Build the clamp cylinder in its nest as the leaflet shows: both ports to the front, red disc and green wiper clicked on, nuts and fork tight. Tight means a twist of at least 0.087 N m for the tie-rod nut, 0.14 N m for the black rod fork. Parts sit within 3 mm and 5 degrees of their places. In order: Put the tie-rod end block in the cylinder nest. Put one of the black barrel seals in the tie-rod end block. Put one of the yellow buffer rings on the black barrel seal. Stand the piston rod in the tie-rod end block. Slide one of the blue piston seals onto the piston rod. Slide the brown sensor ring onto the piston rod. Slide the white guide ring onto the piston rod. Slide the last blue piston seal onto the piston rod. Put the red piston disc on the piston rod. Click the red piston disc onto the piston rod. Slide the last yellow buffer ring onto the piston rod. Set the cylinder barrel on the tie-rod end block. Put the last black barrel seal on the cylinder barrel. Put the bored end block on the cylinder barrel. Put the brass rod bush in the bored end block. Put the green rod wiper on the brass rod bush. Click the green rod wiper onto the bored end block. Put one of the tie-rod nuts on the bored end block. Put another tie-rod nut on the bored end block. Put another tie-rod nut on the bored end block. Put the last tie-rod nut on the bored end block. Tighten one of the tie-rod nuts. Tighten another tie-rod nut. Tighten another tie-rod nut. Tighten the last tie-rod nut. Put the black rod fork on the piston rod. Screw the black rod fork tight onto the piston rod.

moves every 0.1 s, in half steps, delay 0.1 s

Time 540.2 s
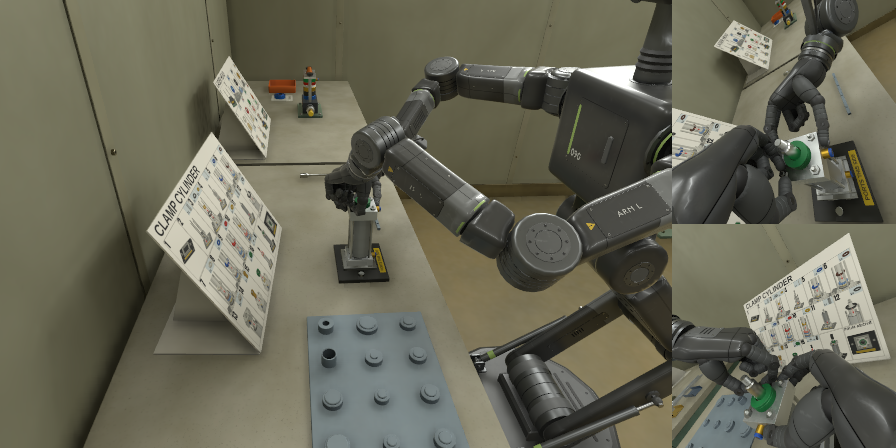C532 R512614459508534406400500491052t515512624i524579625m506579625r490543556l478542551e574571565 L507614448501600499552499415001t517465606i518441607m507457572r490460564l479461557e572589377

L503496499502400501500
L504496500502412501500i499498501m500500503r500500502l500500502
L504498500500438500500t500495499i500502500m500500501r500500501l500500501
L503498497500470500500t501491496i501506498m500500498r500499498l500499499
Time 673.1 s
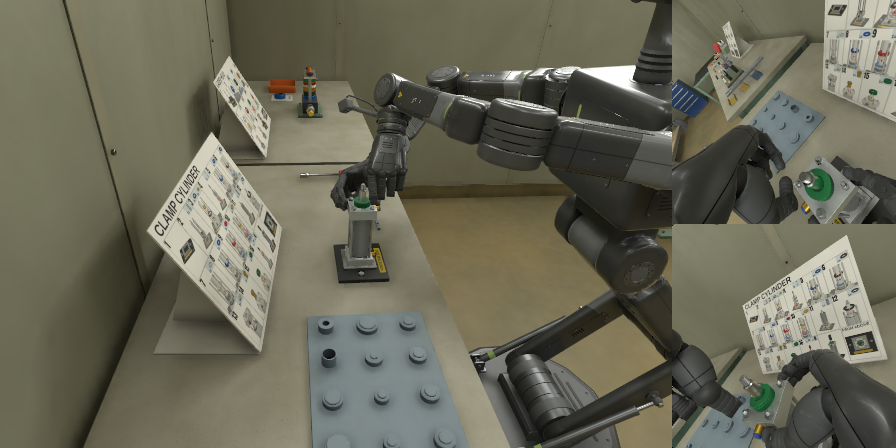C532 R511614460508534406400500492057t516509624i524581626m506581626r490543556l478542551e577577567 L519605447500600500520500598003t518465606i518439608m507456568r490458560l478460555e565554406

Rt500494500i500508500m500508500r500499504l500499503 L502492494t499502500m500500502l501501503
Rt500490500i499514499m500514499 Lm500500502r500500502
R499494513t500493500i499510500m500510500r500498507l501498506 Lm500500502l500500502
R499490539i500504500m500504500
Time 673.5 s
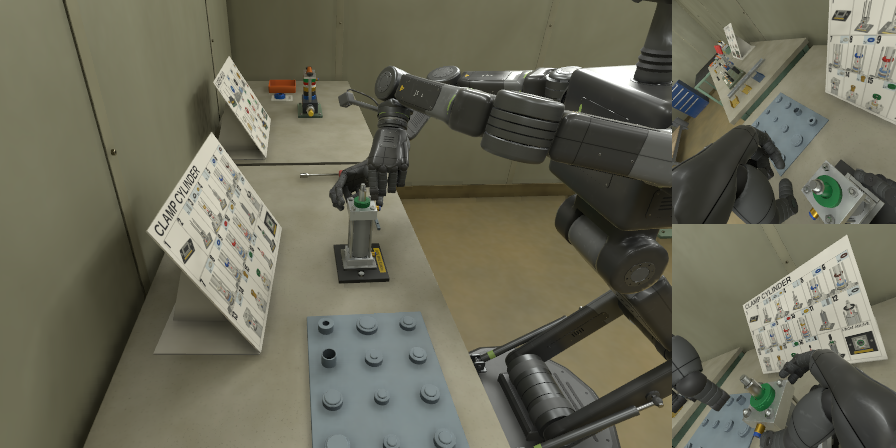C532 R512614460508534406400500492074t515502624i524592625m507592625r490542559l478541553e577577567 L519603446500600500520500598005t517467606i518438608m507457572r490458564l479461558e566550405

R497486564500500500500i500499500m500499500r500500503l500500503 Lr500501501
R497484573r500500502l500500502e552542535
R499486558r500500502l500500502 Lr500501501
R502492527t500501500r500499503l501499502 Lr500501501
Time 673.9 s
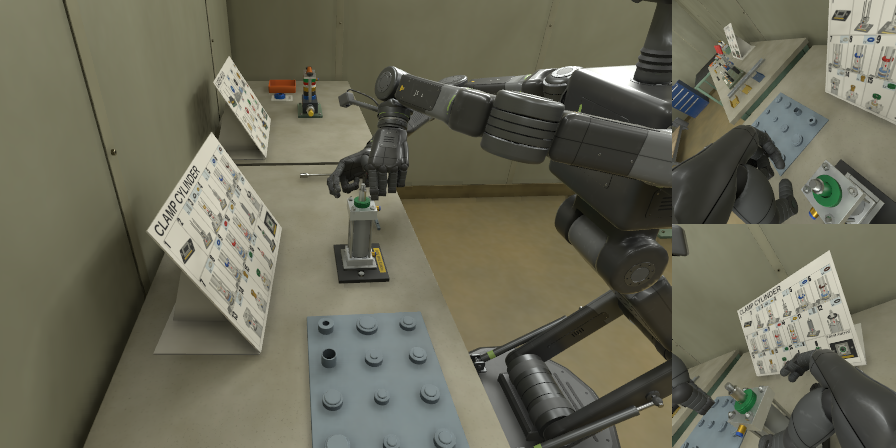C532 R510612473508534406400501492077t515501624i524593625m507593625r490541564l478540558e585584573 L519603446500600500520500598005t517467606i518438608m507456574r490459565l478461560e566550405

Rr500500502
Rr500499501
R502496496
hold
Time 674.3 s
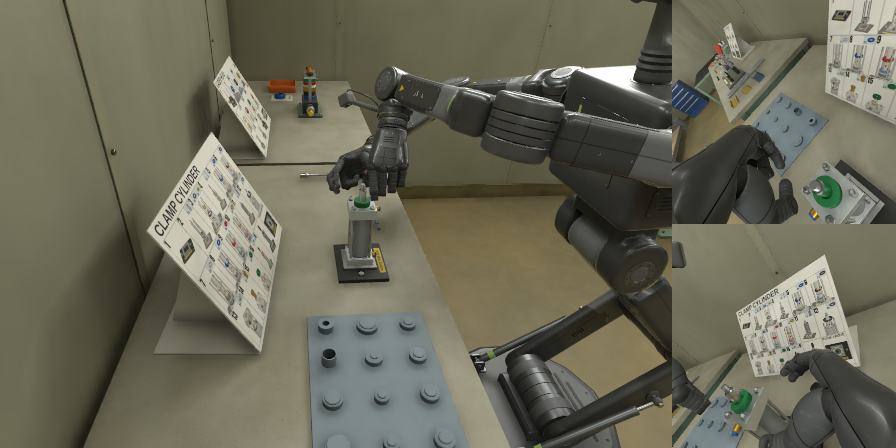C532 R510612475508534406400500492076t515501624i524593625m507593625r490540566l479539559e587585575 L519603446500600500520500598005t517467606i518438608m507456574r490460566l478461560e566550404

Lt501503505i499497505m499500505
Lt500515514i499483515m499495523
Lt500531518i501468517m498472544
Lt499538512i503465511m499449545
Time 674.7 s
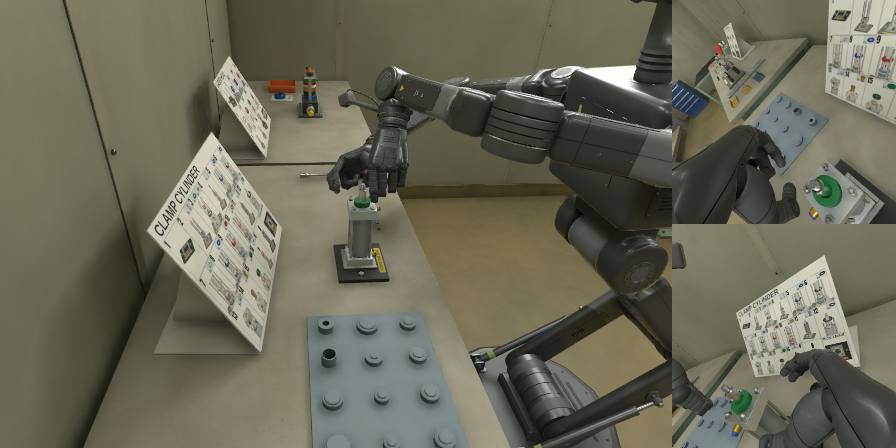C532 R510612475508534406400500492076t515501624i524593625m507593625r490540566l479539559e588585575 L519603446500600500520500598019t518475615i517428619m507456588r490460566l478461560e566550404

Li505476502m498448529
Lt498516499i505490499m503466508
Lt498507499i504495499m502481500
hold
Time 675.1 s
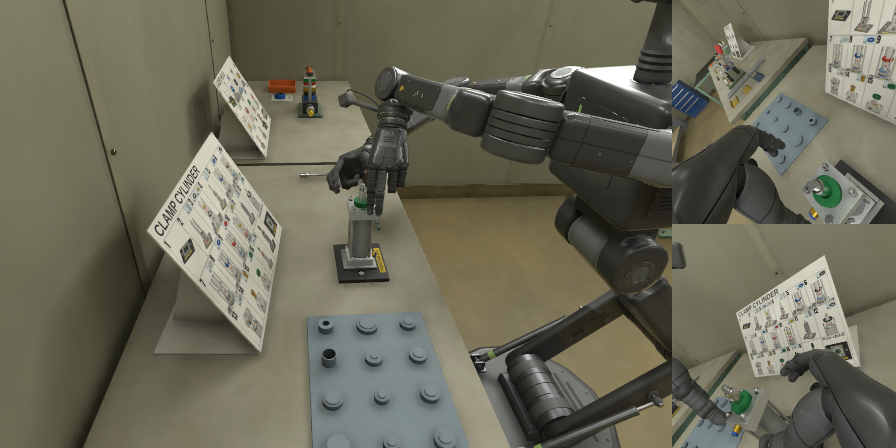C532 R510612475508534406400500492076t515501624i524593625m507593625r490540566l479539559e588585575 L519603446500600500520500598094t516510624i522400626m505401626r490460566l478461560e566550404

hold
hold
Rt499499500i499501500m500497499
Rt500495500i497505500m499482493
Rt500491500i494510500m498458475
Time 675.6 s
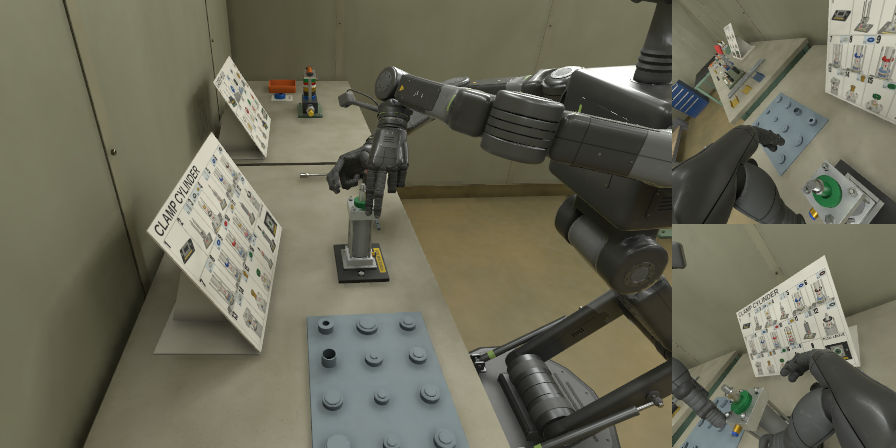C532 R510612475508534406400500492076t515501624i523593625m507592625r490540566l479539559e588585575 L519603446500600500520500598096t515512623i524394624m506394625r490460566l478461560e566550404

Rt500489499i493510499m499457458
Rt500491498i495507498m502473460
Rt500495499i497503499m502490477
hold
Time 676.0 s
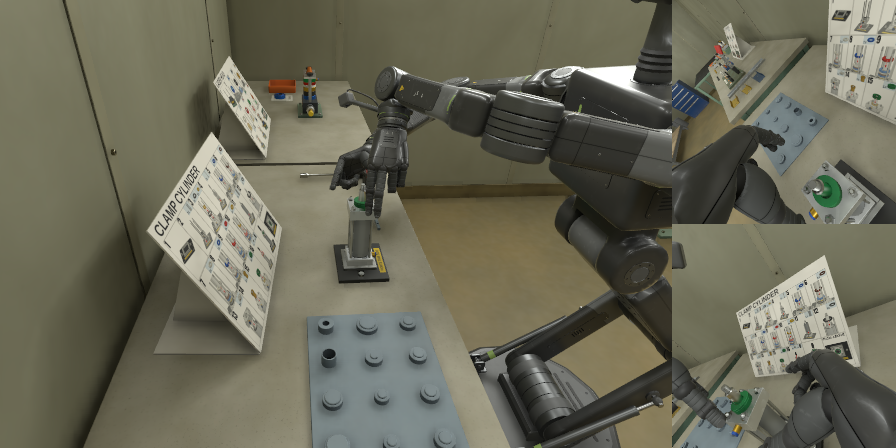C532 R510612475508534406400500492070t515490624i516604625m506546586r490540566l479539559e588585575 L519603446500600500520500598096t515512623i524394624m506394625r490460566l478461560e566550404

Rm500498495
hold
Rm500500496
hold
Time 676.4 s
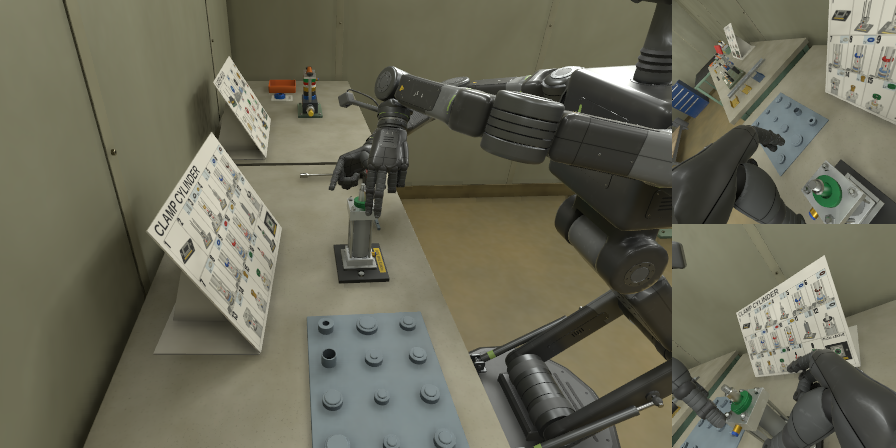C532 R510612475508534406400500492072t515488623i515605624m506543576r490540566l479539559e588585575 L519603446500600500520500598096t515512623i524394624m506394625r490460566l478461560e566550404

hold
L502500494509510508500t500499500i500501500m500501500e501488472
L502504490517520516500t500498501i500502501m500502500e504476445
L502506486522524520500t500494501i500504501m500504500l501500499e507478427
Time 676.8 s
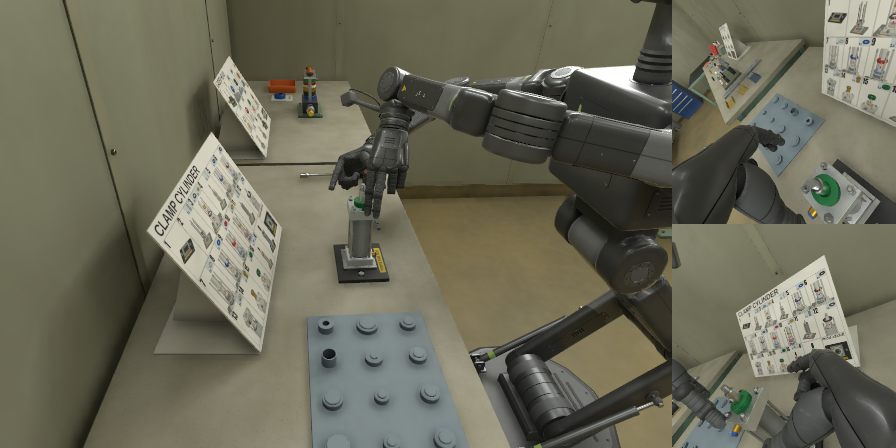C532 R510612475508534406400501492072t515488623i515605624m506544574r490540566l479539559e587585575 L519603446497600504524497597096t515511623i524395624m506394625r490460566l478461560e566550403

L502506486523524518500t500498501i500502501m500502500l501500500
L501508487523526518500
L500510489523526518500t500501500i500501500m500501500
L498508488523526518500i500501500
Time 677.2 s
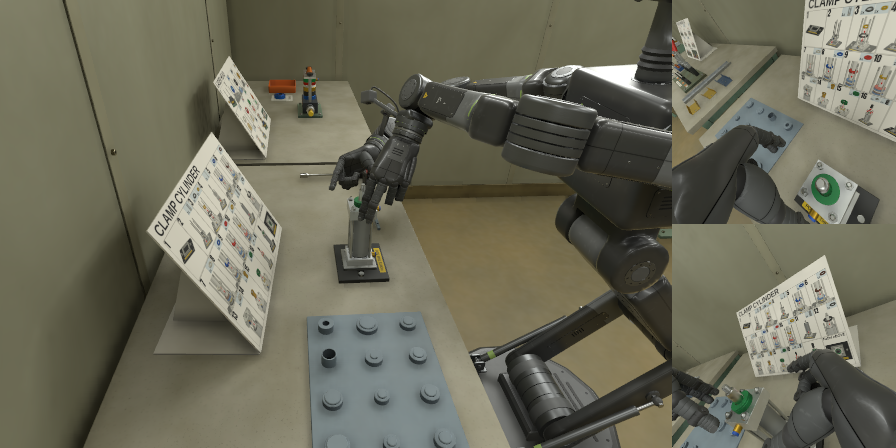C532 R510612475508534406400500492072t515488623i515605624m506544574r490540566l479539559e588585575 L518605444486597520542487590096t515509624i524397625m506397625r490460566l479461560e568547388

L499506487523524518500t500498500i500501500m500502500
L499508487522524520500t500495501i500501500
L501510487522524520500t500498500i500502500m500502500
L500508489524524519500t500496501i500503500m500502500
